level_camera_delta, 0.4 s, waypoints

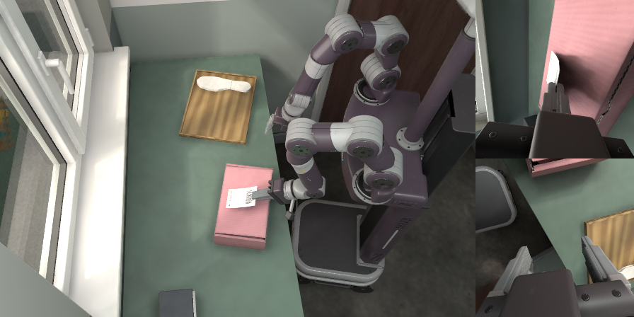R 159 1377 957, -23 97 4, -96 -23 15, 80. L 69 1406 709, -83 54 12, 53 84 -6, 0. Base. Camera 1541, 0 85 52, 100 0 0

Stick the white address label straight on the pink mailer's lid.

R500500500500500500500 L507523499500500500513 B500500500
